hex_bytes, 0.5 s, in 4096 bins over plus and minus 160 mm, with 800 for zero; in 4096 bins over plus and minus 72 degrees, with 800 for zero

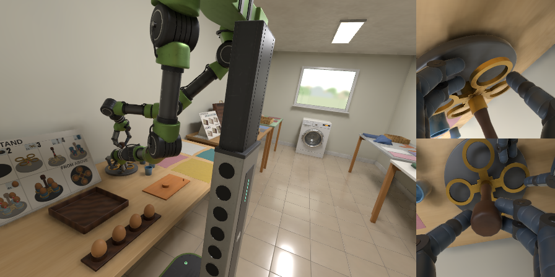R -472 396 1122, 0 100 0, -55 0 -83, 22, tips 0 -20 144, 12 18 146, -12 18 146. L -479 510 1049, -41 77 49, -88 -47 -2, 46, tips 0 32 146, 12 -31 146, -12 -30 147. Base. Camera 1381, 3 26 97, 99 -11 0

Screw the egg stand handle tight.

8008008008067F8804C668006A888380090F85980092585D8008008008008008008C4800800800800800800800800800800800800
